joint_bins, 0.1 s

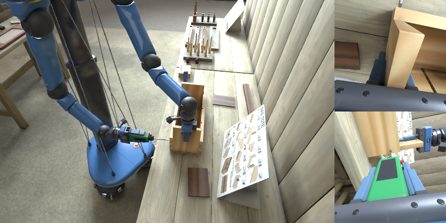R joints -16 -17 70 157 -39 -72, 427 -57 84, 86 51 1, -1 1 100, 46. L joints -16 39 48 0 -87 46, 628 59 127, 0 0 -100, -51 86 0, 20. Torso joints 757. Base. Camera 1010 -539 993, -47 55 -69, 77 64 -1

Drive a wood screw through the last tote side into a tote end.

128 128 128 129 128 128 99 128 128 128 128 128 128 0 128 128 128 128
